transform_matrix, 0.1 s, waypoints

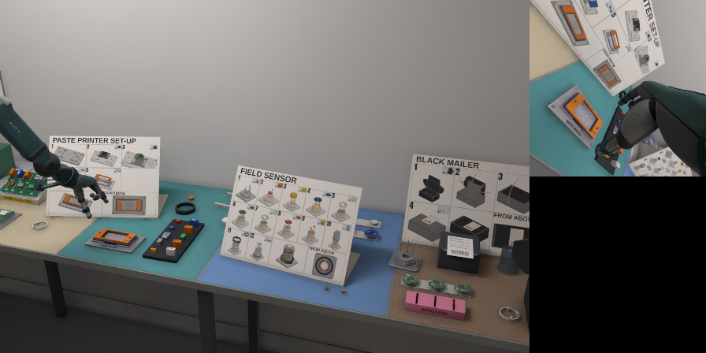R 392 573 958, 39 0 -92, 5 100 2, 58, tips 15 -3 124, 15 97 125, 6 44 74. Base. Camera 1325 -846 1835, -23 87 -43, 97 25 -1
matrix: -0.920 0.048 0.388 0.392 0.050 0.999 -0.003 0.573 -0.388 0.016 -0.922 0.958; gripper: 0.058; thumb: 0.015 -0.003 0.124; index: 0.015 0.097 0.125; middle: 0.006 0.044 0.074
base: 0.000 0.000 0.000

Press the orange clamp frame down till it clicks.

matrix: -0.921 0.049 0.385 0.380 0.049 0.999 -0.009 0.549 -0.385 0.010 -0.923 0.965; gripper: 0.059; index: 0.015 0.096 0.125; middle: 0.006 0.044 0.075
base: 0.000 0.000 -0.001
